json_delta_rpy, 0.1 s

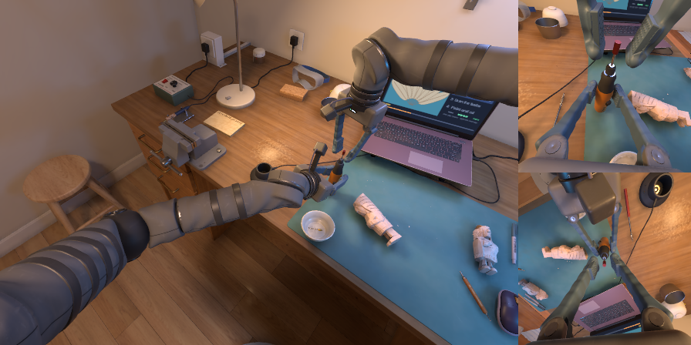R 592 -177 181, 0 0 -100, 74 67 0, 24. L 590 -176 86, 62 -61 -49, -71 -71 0, 31. Camera 97 6 663, 64 5 -76, 8 -100 0

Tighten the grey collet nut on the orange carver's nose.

{"right": {"position": {"x": 0.2, "y": 0.9, "z": -5.6}}, "left": {"grip": 0.00}}
